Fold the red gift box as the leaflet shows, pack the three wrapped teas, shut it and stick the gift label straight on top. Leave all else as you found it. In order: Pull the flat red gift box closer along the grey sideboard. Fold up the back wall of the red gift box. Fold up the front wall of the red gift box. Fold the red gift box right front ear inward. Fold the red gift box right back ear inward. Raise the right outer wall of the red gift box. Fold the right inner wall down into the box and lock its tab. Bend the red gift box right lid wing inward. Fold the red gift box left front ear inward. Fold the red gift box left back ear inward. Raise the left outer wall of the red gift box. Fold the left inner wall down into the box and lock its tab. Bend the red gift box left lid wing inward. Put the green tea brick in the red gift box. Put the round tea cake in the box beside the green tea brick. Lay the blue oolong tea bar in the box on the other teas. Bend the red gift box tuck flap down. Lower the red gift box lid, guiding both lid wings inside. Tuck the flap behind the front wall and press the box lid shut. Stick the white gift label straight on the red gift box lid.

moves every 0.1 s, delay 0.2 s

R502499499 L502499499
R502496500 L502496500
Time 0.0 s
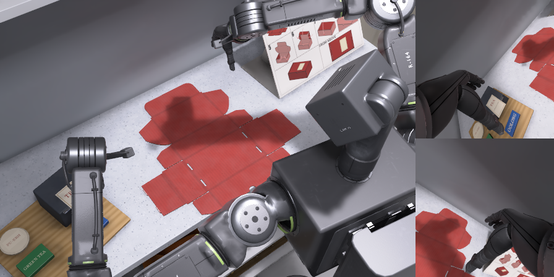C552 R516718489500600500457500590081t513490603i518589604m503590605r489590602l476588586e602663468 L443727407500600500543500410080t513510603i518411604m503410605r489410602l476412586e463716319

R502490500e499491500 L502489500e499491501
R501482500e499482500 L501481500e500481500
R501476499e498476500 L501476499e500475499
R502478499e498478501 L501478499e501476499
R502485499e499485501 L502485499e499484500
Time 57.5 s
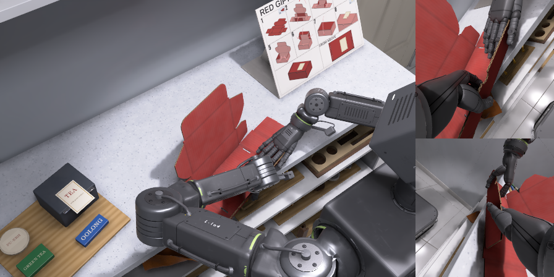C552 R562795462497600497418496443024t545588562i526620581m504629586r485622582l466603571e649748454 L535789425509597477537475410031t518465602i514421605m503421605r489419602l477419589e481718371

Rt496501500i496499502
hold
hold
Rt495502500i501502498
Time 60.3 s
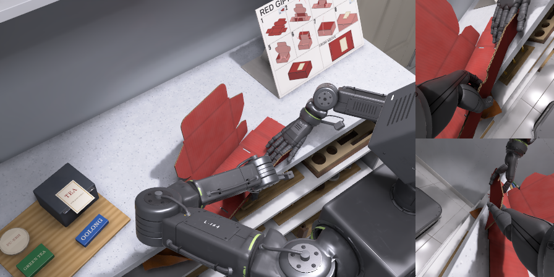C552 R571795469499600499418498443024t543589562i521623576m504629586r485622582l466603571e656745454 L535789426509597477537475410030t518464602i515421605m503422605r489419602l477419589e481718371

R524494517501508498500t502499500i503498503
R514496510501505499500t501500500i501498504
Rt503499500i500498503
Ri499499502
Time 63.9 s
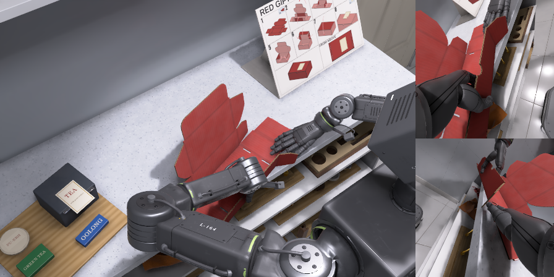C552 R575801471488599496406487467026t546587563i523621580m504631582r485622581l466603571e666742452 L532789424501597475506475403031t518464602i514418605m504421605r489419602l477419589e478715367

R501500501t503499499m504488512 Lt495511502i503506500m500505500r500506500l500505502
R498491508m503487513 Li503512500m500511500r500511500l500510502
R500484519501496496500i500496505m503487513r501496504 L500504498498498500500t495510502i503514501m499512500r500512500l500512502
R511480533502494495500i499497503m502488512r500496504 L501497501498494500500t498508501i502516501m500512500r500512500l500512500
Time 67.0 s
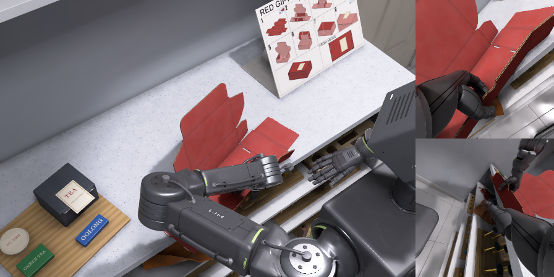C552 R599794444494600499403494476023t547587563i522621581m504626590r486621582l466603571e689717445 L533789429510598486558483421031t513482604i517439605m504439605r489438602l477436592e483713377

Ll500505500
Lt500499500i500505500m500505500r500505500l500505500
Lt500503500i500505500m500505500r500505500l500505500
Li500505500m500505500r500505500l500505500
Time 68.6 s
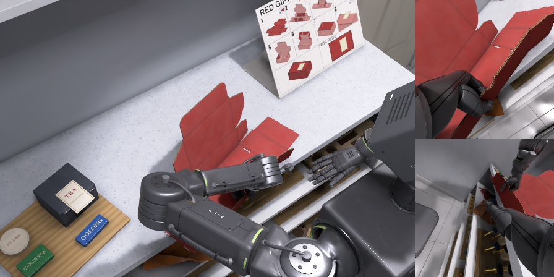C552 R599794444494600498403494476023t547587563i522621581m504626590r486621582l466603571e689717445 L533789429510598486559483421000t514470603i517457605m503460603r489460602l476458592e483713377

Lt502479491i499520490m501507497
Lt502477490i498520489m501507497
Li498519490
hold
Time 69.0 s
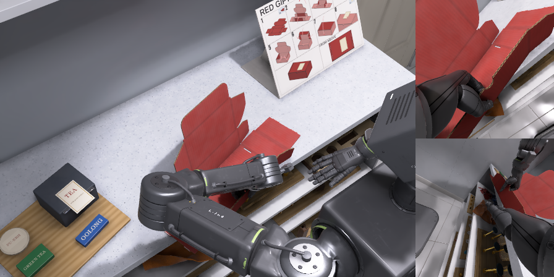C552 R599794444494600498403494476023t547587563i522621581m504626590r486621582l466603571e689717445 L533789429510598486559483421000t514471603i517459605m503462603r489462602l477460592e483713377

hold
L500500498500504500500e500495501
L500500498500507500500e499491501
L500500498500510500500
L500500498500511500500
L500500498500512500500
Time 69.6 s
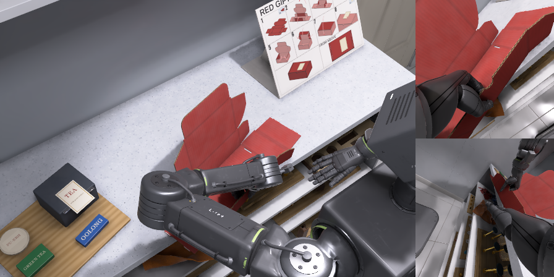C552 R599794444494600498403494476023t547587563i522621581m504626590r486621582l466603571e689717445 L533789428509599486555483418000t514471603i518459605m503462603r489462602l477460592e483711377

L500500498500512500500
L500500498500511500500
L500500498500511500500
L500500499500511499500t499476490i498520490
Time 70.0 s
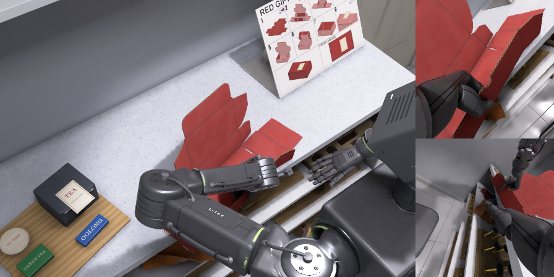C552 R599794444494600498403494476023t547587563i522621581m504626590r486621582l466603571e689717445 L533788428507599485544483412000t515471603i518459605m503463603r489462602l477460592e482709376

L499500499500511500500
L499500499500508500500e498495498
hold
hold
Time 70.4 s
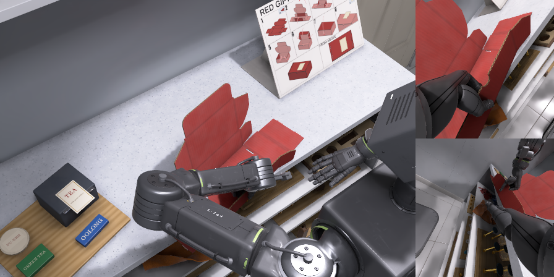C552 R599794444494600499403494476023t547587563i522621581m504626590r486621582l466603571e689717445 L533788428506599484533483407000t515471604i517459605m504465602r489462602l477460592e481708375

hold
R502499519500499501500
R504499539499498501500 Lt497476489m500502499
R502498557499498502500
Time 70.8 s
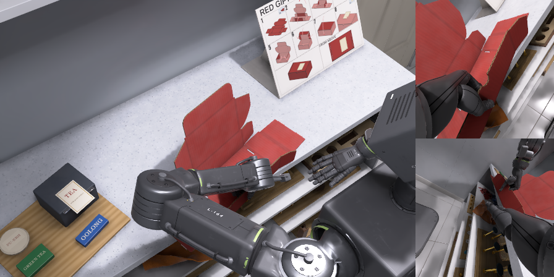C552 R599794444494600498403494476023t547587563i522621581m504626590r486621582l466603571e689717445 L533788428505599484531483407000t515471604i517459605m504465602r489462602l477460592e481707375

R496498561499498502500
R481499557500499502500
R468500551
R457501545501502501500
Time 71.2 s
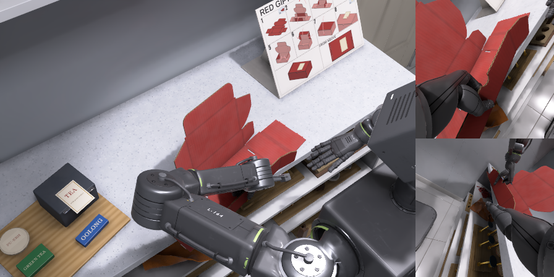C552 R599794461492600497404492474023t547587563i522621581m504626590r486621582l466603571e685721447 L533788428505599484531483407000t515471604i517459605m503465603r489462602l477460592e481707375

R454503542
R459508534501502501500
R467514526501502501500
R479520515 Lt496476489m501503498
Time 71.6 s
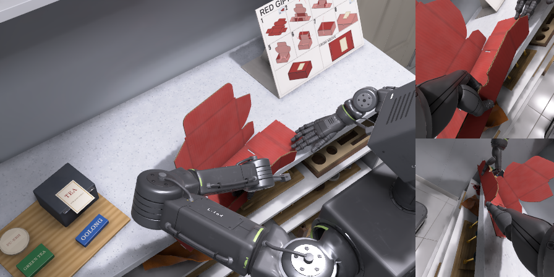C552 R587795476491600497404490475023t547587563i522621581m504626590r486621582l466603571e672735451 L533788428505599484531483407000t515471604i517459605m503465603r489462602l477460592e481707375

R489523506
R495517501m499503496
R499512498
R504508492500503498500m497497503
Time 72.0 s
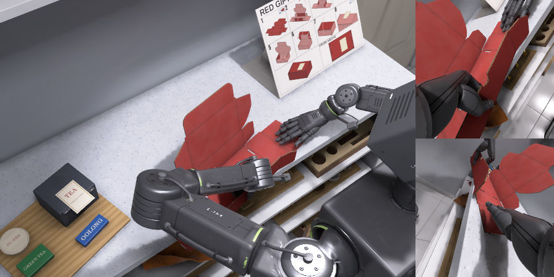C552 R580800482489599497404488476026t547587563i522621581m506630584r486622582l466603571e666741452 L533788428505599484531483407000t514471604i517459605m503465602r489462602l477460592e481707375

R509507487500506497500
R514506482500509496500
R517505480500509496500i501498502m499495504r500498502 L500500499
R520505479500509496500m501495505 Lt495476489
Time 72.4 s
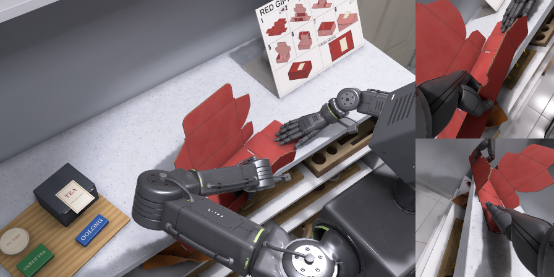C552 R581802480486599497403486480027t547587563i521622579m502632582r485623580l466603571e669740450 L533788428505599484531483407000t514471604i517459605m503465602r489462602l477460592e481707375

R521505479500509496500i502497504m502494505r501498503
R520504479500509496500m503493507r502496505
R519504480500509497500i503496505m503491509
R514504484500506497500m503492509
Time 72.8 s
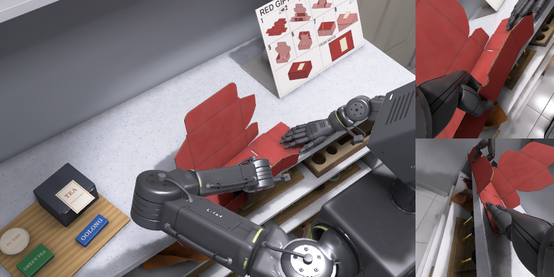C552 R586802474487599499401487491029t547587563i521624578m501633579r484625578l466603571e677735448 L533788428505599484531483407000t513471604i517459605m503464603r489462602l477460592e481708375

Rm503492510r501495506
Ri502495506
Ri502494506m502492511r501495506
Ri502494507m503491511r501494507 Li498518490m501505497
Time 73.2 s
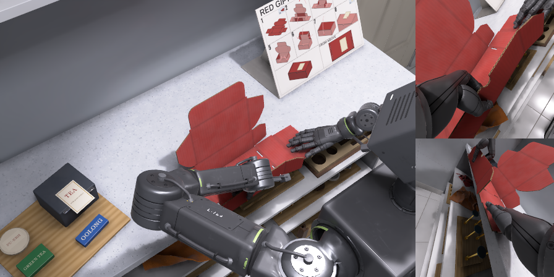C552 R589802471487599500401487499028t547587563i522623578m503632580r485624579l466603571e680732446 L533788428505599484531483407000t513471604i517459605m503464603r489462602l477460592e481707375

Ri502493507m503489512
Ri502493507r501493508 Lt497487496i499510496m500503499
Ri501492508m503489512 Lt500499500i499500500m498501499
Ri501493507m503489512r501493508 Lt500501500i500499500m498500499r500499500l500499500
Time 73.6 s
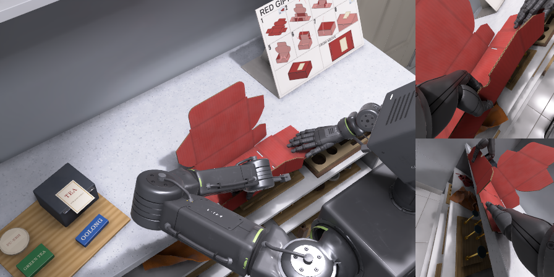C552 R589802471487599500401487499027t547587563i523622580m503632581r485623580l466603571e681732446 L533788428505599484531483407000t513471604i518459605m505463604r489462602l477460592e481707375

Ri501493507m503489512 Lt500501499i500499500m500498499r500498500l500498500
Lt499501499i500498500m499497500r500497500l500497500
Rm503490511 Lt499501499i500493501m499497500r500496500l499496500
Rm503489512 Lt499507500i500484500m499488501r499485501l499488500
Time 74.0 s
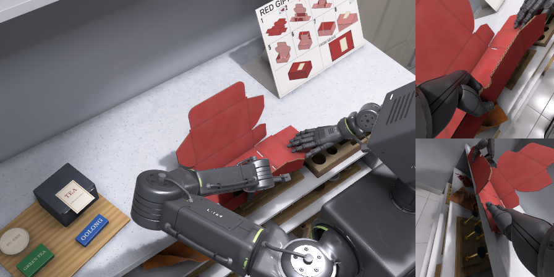C552 R589801471486599500401486499026t547587563i523621581m503631582r485623581l466603571e681732446 L533788428505599484531483407001t514475604i517459605m503462603r489461602l477459592e481708375

Ri501494507 Lt498513500i500478499m499485501r500484500l500482500
Rm503487513 Lt498520500i500480499m500482502r500479500l500479500
Ri501492508r500493507 Lt499519500i501481500m500477502r501480499l501480500
Ri500493508m504486514 Lt500517500i501483500m502477501r501479500l500481498
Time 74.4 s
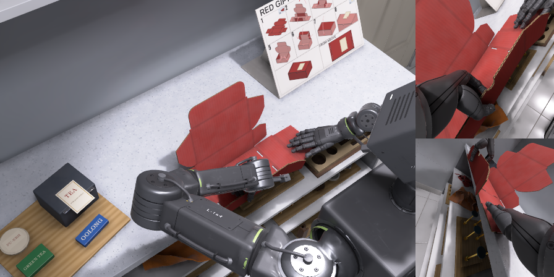C552 R589801471486599500401486499026t547587563i523621581m503631583r485622581l466603571e681732446 L533789428505599484531483407025t513484604i517443605m502449604r489446603l476445592e481708375

Lt501514500i501484500m502481501r501482500l500484497
Rm504486514 Li500490500m501487500l500490497
Rm504485514r501494506 Lt500504500
Ri501494506
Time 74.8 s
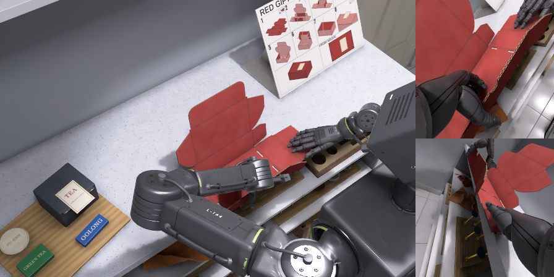C552 R589801471486599501401486499026t547587563i523620582m503630584r485621582l466603571e681732446 L533788428505599484531483406070t512506604i518422605m503424606r490422603l476421590e481708375

hold
Rm504485514
hold
Ri500494505m504484514r501495505 Lt501498501
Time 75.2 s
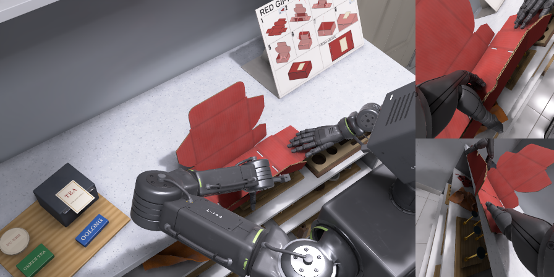C552 R589801471486599501401486499025t547587563i523620582m503630584r485621583l466603571e681732446 L533788428505599484531483406076t512508604i518419606m503419605r490419603l477421590e481707374

hold
hold
R505507497m504484515
R501502498i500495505
R495493500m504483515r501496504
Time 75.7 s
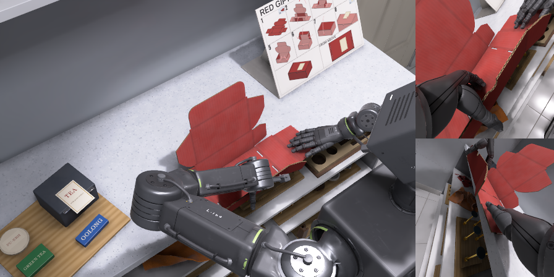C552 R589801471486599501401486499025t547587563i523619582m503630584r485621583l466603571e681732446 L532788428505599484531483406075t513507604i518419606m503419605r490419603l477421590e481707374

R497487495499497495500
R510486482500495495500i500497503
R525488470500492495500i500502498m504487510r499503498
R536490460500491495500i500505495m503490508r499504496
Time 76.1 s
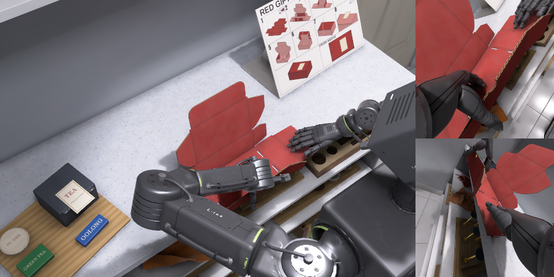C552 R588798470488599500401488497018t547587563i523615587m504621593r486617586l466603571e681730447 L533788428505599484531483406075t513507604i518419606m503419605r490419603l477420590e481707375

R538492456500489496500m502492506 L498498496498499499500
R533493453500488497500i500503497m501497502r500502497 L493497491494496497500
R517496454499487497500m500501499r500502497 L490498489492494497500
R493498455499486498500m497511491 L490502489492494497500
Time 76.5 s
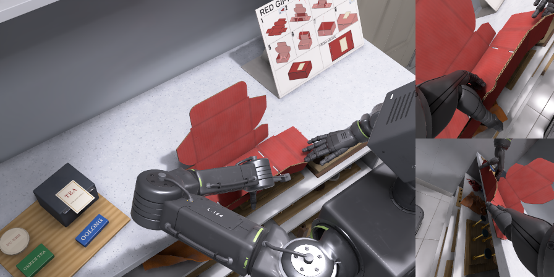C552 R600795457492600500401492486016t547587563i523620582m507612600r485619585l466603571e688717446 L532788427506598482532481407075t513507604i518419606m503419605r490419603l477420590e481707374

R479500465499488499500m497512490 L493508492
R481501478m497510492 L496513496497498499500t500499500
Rm499507493 L498513498
R497500496m499505495 L499511498499500500500t499496501m500501500r500501500l500499500
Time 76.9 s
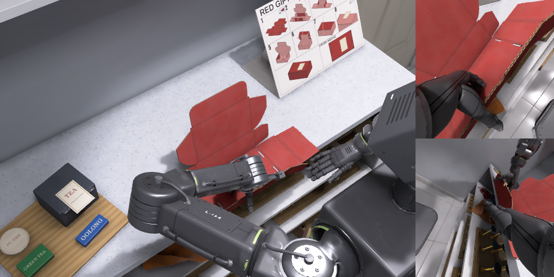C552 R597795446494600498404493473022t547587563i523620581m504624591r486619585l466603571e687721445 L530789425510596476536474411075t513507604i518420606m503419605r490419603l477420590e480707372

Lt499491502i500502500m500502500r500506500l500503501
hold
hold
Lt500492501i500504501m500502501r500502500l500502501
